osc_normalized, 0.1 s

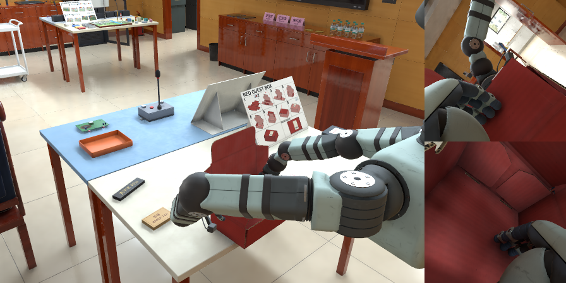R 564 -5 794, -9 4 -100, 17 98 2, 80, tips 13 -6 104, 18 87 105, 4 86 104, -11 88 102. L 515 150 898, 9 -52 -85, -13 84 -53, 50, tips 13 -8 105, 18 -71 105, 3 -70 105, -10 -71 102. Base. Camera -233 752 1629, 73 -52 -45, -57 -82 2

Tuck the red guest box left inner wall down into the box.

[0.000, 0.000, 0.000, 0.000, 0.000, 0.000, -0.99, 0.000, 0.000, 0.000, 0.000, 0.000, 0.000, 0.000, 0.000, 0.000, 0.000, 0.000, 0.000, 0.005, -0.043, -0.043, 0.059, 0.016, -0.002, -0.24, 0.000, 0.000, 0.000, 0.000, 0.000, 0.000, 0.000, 0.000, 0.000, 0.000, 0.000, 0.000, 0.000, 0.000, 0.000]
